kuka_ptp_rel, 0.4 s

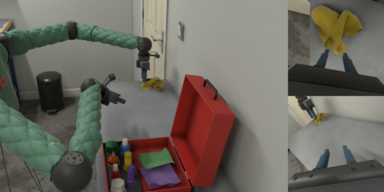R joints 73 48 -82 135 -144 58 -124, 648 -7 128, 60 55 -58, 67 -74 0, 43. L joints 84 55 -87 93 86 -88 38, 835 382 59, 0 0 -100, 0 -100 0, 45. Torso joints 603. Base. Camera 532 -1376 831, 15 88 -45, 99 -17 1

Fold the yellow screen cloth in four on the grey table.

R: PTP_REL {A1 -1.80, A2 -1.27, A3 -0.02, A4 0.18, A5 -4.20, A6 -0.90, A7 0.78}
L: PTP_REL {A1 -1.28, A2 -0.40, A3 -1.12, A4 -0.85, A5 -0.83, A6 2.15, A7 -0.32}
